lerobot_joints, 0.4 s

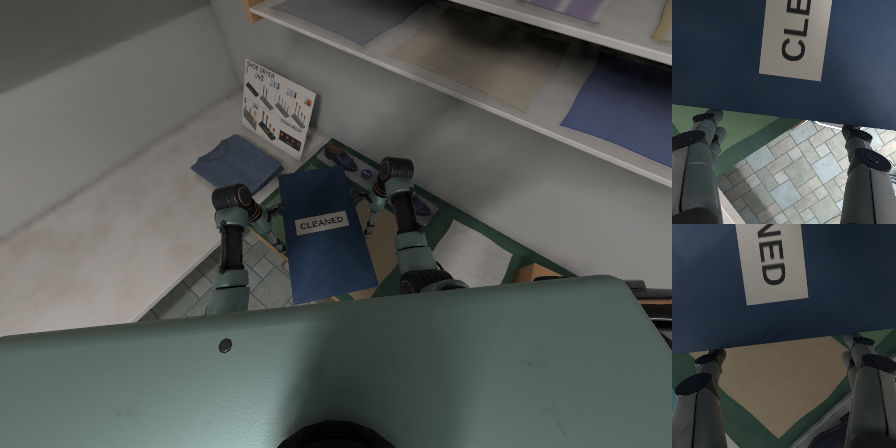R joints 14 -5 86 12 -101 1, 490 -135 141, -3 29 -96, 100 4 -2, 126, tips 0 -75 145, 12 74 147, -12 74 147. L joints 6 -3 96 14 -100 14, 456 152 140, 3 -30 -95, -98 -19 3, 126, tips 0 75 146, 12 -74 147, -12 -74 147. Torso joints 914. Base. Head -6 63. Camera 118 -5 835, 45 -4 -89, -10 -100 0
{"right_j1.pos": 14.4, "right_j2.pos": -5.1, "right_j3.pos": 85.5, "right_j4.pos": 12.3, "right_j5.pos": -101.0, "right_j6.pos": 1.2, "right_grip.pos": 100, "right_thumb_x.pos": 0.0, "right_thumb_y.pos": -74.5, "right_thumb_z.pos": 145.5, "right_index_x.pos": 11.5, "right_index_y.pos": 74.2, "right_index_z.pos": 146.9, "right_middle_x.pos": -11.5, "right_middle_y.pos": 73.7, "right_middle_z.pos": 146.7, "left_j1.pos": 5.8, "left_j2.pos": -3.2, "left_j3.pos": 96.4, "left_j4.pos": 14.3, "left_j5.pos": -100.0, "left_j6.pos": 14.0, "left_grip.pos": 100, "left_thumb_x.pos": 0.0, "left_thumb_y.pos": 74.7, "left_thumb_z.pos": 145.7, "left_index_x.pos": 11.5, "left_index_y.pos": -74.1, "left_index_z.pos": 146.7, "left_middle_x.pos": -11.5, "left_middle_y.pos": -74.1, "left_middle_z.pos": 146.5, "t1.pos": 914.0, "forward.pos": 0.0, "left.pos": 0.0, "turn_left.pos": 0.0, "pan.pos": -5.6, "tilt.pos": 63.0}

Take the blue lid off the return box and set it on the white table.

{"right_j1.pos": 14.5, "right_j2.pos": -5.3, "right_j3.pos": 85.3, "right_j4.pos": 12.3, "right_j5.pos": -100.9, "right_j6.pos": 1.4, "right_grip.pos": 100, "right_thumb_x.pos": 0.0, "right_thumb_y.pos": -75.5, "right_thumb_z.pos": 145.1, "right_index_x.pos": 11.5, "right_index_y.pos": 73.8, "right_index_z.pos": 147.1, "right_middle_x.pos": -11.5, "right_middle_y.pos": 73.6, "right_middle_z.pos": 146.8, "left_j1.pos": 5.9, "left_j2.pos": -3.2, "left_j3.pos": 96.2, "left_j4.pos": 14.4, "left_j5.pos": -99.9, "left_j6.pos": 14.3, "left_grip.pos": 100, "left_thumb_x.pos": 0.0, "left_thumb_y.pos": 74.2, "left_thumb_z.pos": 145.4, "left_index_x.pos": 11.5, "left_index_y.pos": -74.8, "left_index_z.pos": 146.5, "left_middle_x.pos": -11.5, "left_middle_y.pos": -74.1, "left_middle_z.pos": 146.5, "t1.pos": 914.0, "forward.pos": 1.8, "left.pos": 2.0, "turn_left.pos": 0.5, "pan.pos": -5.6, "tilt.pos": 63.0}
